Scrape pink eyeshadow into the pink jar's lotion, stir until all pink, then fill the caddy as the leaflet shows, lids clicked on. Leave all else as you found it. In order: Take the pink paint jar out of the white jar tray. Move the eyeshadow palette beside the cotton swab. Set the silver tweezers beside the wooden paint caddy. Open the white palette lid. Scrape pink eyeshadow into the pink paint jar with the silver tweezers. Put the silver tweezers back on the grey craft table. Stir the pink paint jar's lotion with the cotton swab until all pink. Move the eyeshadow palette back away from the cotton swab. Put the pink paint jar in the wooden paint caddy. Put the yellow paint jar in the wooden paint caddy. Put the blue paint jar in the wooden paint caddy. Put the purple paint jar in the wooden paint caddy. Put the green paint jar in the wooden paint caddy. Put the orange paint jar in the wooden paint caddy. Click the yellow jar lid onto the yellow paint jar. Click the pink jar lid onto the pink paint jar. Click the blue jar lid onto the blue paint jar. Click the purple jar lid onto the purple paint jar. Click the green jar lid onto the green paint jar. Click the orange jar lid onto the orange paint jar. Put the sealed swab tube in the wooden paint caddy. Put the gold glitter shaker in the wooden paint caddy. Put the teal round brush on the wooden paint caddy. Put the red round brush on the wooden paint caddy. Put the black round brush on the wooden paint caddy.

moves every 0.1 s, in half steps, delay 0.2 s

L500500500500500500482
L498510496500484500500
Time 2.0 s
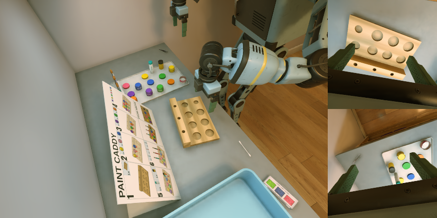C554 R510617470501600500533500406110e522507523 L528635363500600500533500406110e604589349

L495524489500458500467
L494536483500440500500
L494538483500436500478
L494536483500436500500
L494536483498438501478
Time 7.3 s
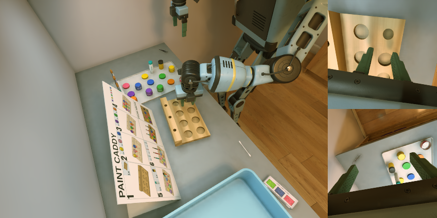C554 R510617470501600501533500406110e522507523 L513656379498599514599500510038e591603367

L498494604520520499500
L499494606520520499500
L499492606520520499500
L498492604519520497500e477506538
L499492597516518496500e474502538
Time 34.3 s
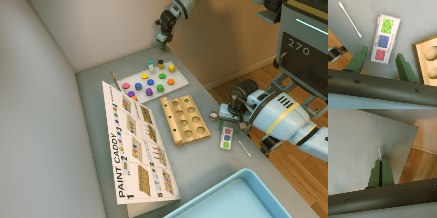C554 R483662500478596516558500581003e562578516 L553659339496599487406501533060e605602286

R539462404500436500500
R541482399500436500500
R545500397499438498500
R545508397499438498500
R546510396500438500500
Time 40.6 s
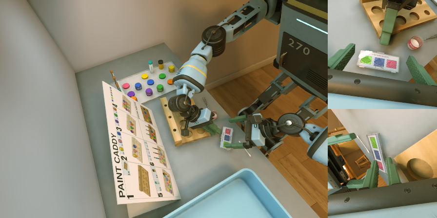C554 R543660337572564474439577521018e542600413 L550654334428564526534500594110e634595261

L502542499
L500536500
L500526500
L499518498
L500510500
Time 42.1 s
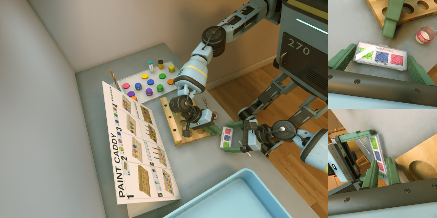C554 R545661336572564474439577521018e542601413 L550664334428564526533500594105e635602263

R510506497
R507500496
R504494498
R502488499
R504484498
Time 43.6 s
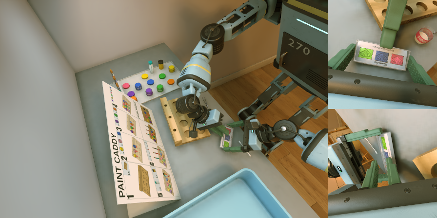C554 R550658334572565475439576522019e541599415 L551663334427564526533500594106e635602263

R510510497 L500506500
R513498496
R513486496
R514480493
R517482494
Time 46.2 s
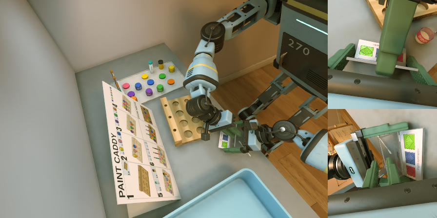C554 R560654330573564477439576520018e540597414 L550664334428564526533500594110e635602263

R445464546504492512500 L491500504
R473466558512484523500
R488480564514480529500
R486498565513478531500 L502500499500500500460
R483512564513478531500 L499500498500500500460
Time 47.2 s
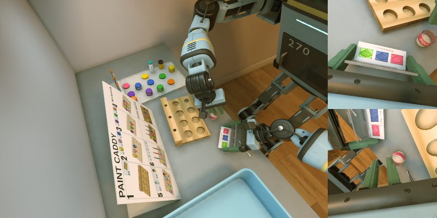C554 R546650357545589504411544508018e533578428 L549664335427564524531500595105e634602264

R481514561505478533500
R480512559505480533500
R480512559504480534500
R482512554502480530500
R490508534502488517500
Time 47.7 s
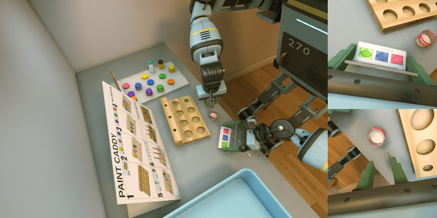C554 R540654374513598515401514491034e531569437 L549664335427564524531500595105e634602264

R496502511501496506500
hold
hold
R504526503502498499500
R506548504
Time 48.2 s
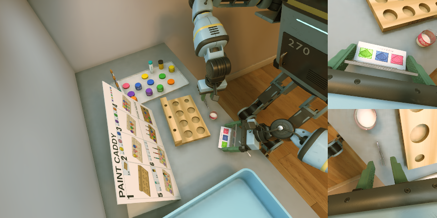C554 R538656382497599516402500482034e531565441 L549664335427564524531500595105e634602264

R504550503502498499500
R500536500e501516484
R500526500e501510488
R499514498
R500508500
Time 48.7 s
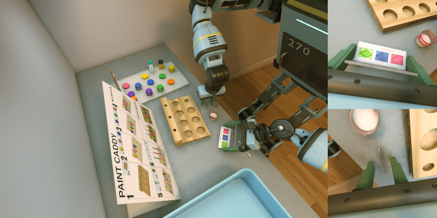C554 R539665382497598518402501480034e531571438 L549664335427564524531500595105e634602264

hold
hold
R500502500500500500478 L500500500
R500502500500500500466
R500500500
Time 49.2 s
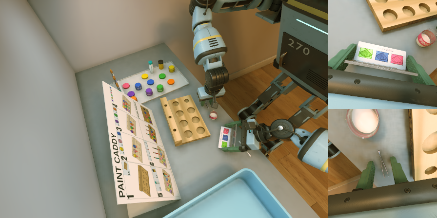C554 R539667382497598518402501480033e531571437 L549664335427564524531500595105e634602264

L500500500
hold
hold
hold
R500482500 L500480500
R499464498498498501500 L502462504
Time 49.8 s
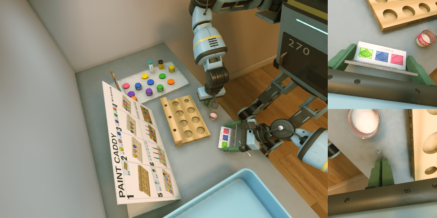C554 R539667382497598518402501480003e531571437 L549664335427564524531500595105e634602264

R496462487485484496500 L510462529
R496474478470470490500 L519472555500502500500
R494478474465462488500 L522474570500504500500
R497478472464462487500 L521478563
R499478471466462481500 L514488538
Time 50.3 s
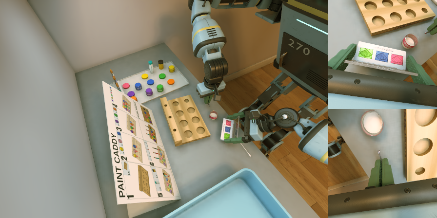C554 R538659379500600503406501465003e530568444 L552656342427564525532500595105e631600264

R499478471467462479500 L504496513
R498476474469462478500 L499498503503502501500
R501476475470462477500 L500500500
R502476477473462473500 L499500498500500500500
R503474479475460472500
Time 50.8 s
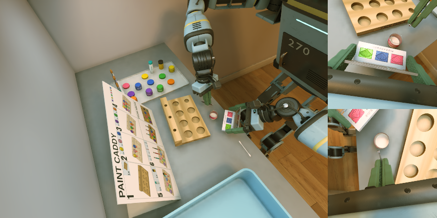C554 R538653371523594476425501434003e530574457 L554653350428564526533499594105e627602267

R503474479476460470500 L500500500
R504474480479462468500
R503474483481462467500
R504474485484464468500
R504484489490478480500
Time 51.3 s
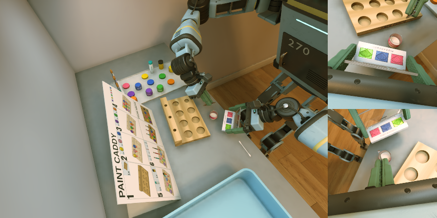C554 R538645365558576471453501412003e530586454 L554654349428564526533499594105e627602267

R502494495497492495500
hold
L500500500
R498502501500500500500
hold
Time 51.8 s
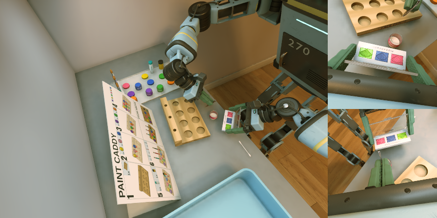C554 R539642364570567475466501406003e531590446 L554654350428564526533499594105e627602267

R518498496498500492500 L491502504
R548494485492500479500e503516501 L476504510
R571498476488500472500 L464504513
R580508471490500476500 L460504513
R564514477495500485500 L470504511
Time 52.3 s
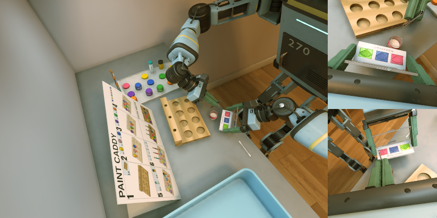C554 R545642361576559473466500406003e531592446 L551654351428564526533499594105e625602268

R532514488496500493500 L487502506
R508510498
L500500500
hold
hold
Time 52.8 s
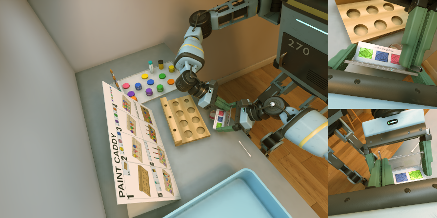C554 R556645358582550471466500406003e533599446 L546655353428564526533499594105e620602271

hold
R498502501
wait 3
R499502498
R497502499
hold
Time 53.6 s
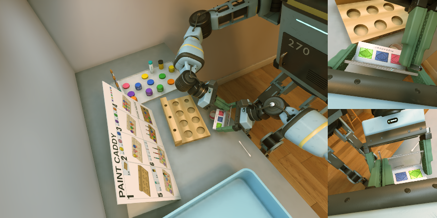C554 R556645358582550471466500406003e533599446 L546655353428564526533499594105e620602271

hold
hold
hold
R498502501
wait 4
R500502500
hold
hold
hold
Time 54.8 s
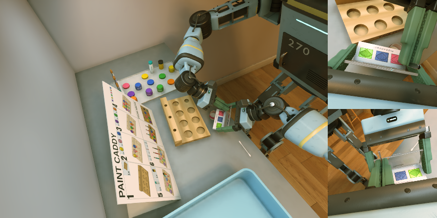C554 R555646358582550471466500406003e533599445 L545655353428564526533499594105e620602271

R495502503
R489502505
R486502507
R485500505
R495498498
R509494491
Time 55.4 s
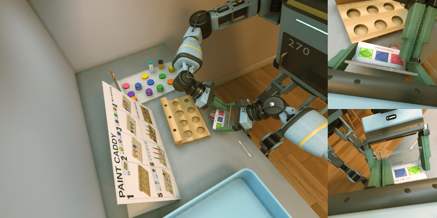C554 R553646359582549471466500406003e533599446 L545655353428564526533499594105e620603272

R518496491
R519502493
R510504497
R500504500 L500500500
R490502503
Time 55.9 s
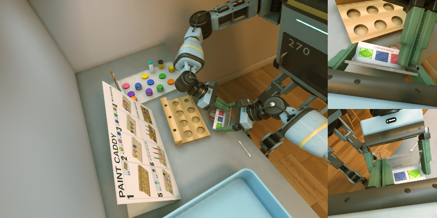C554 R556645357582550471467500406003e533599445 L546655353428564526533499594105e620602271

R485502505
R483502506
R485500505
R497498499
R509496491
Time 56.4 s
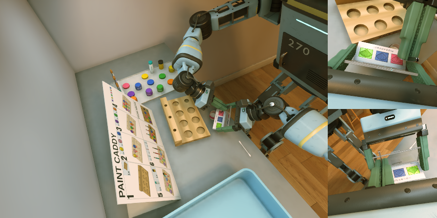C554 R553645358582549471466500406003e533599445 L545655353428564526533499594105e620602272

R517498489
R516500492
R510504497
R500504500
R493502504
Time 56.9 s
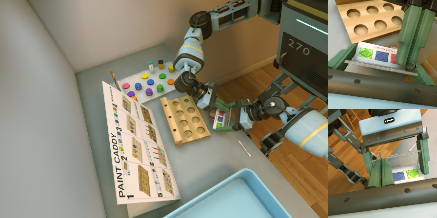C554 R555645357582550471466500406003e533599444 L546655353428564526533499594105e620602271

R489502505
R491502504e497492499
hold
hold
hold
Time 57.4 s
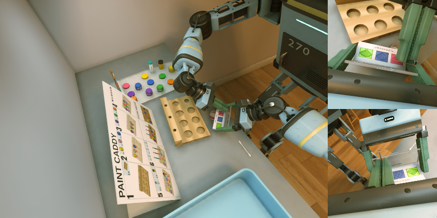C554 R554646357582549471466500406003e533599444 L545655353428564526533499594105e620603272

hold
hold
hold
R492500502
R487500504
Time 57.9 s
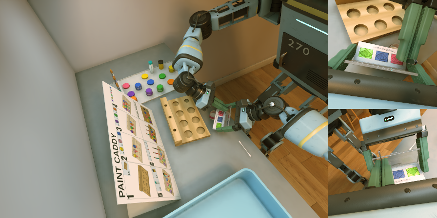C554 R554646357582549471466500406003e533599444 L545655353428564526533499594105e620603272

R497498508
R513496509
R521496503
R518500496
R510504497
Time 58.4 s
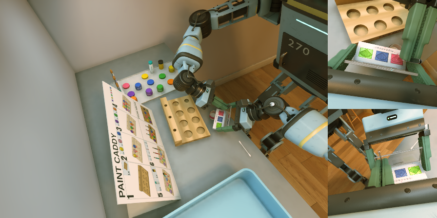C554 R554645359582550471466500406003e533598446 L545655353428564526533499594105e620602271

R500504500
R490502503
R487502504
R485502505
R486502507
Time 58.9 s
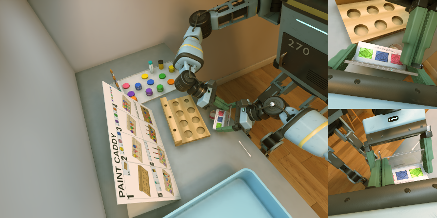C554 R555645359582549471466500406003e533599446 L545655353428564526533499594105e620602272

R497498504
R512494501
R519496497
R517502494
R509504496
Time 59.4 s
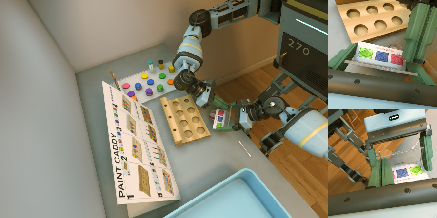C554 R555645360582550471466500406003e533598447 L545655353428564526533499594105e620602271

R500504500
R491504504
R485502505
R483502506
R487500504
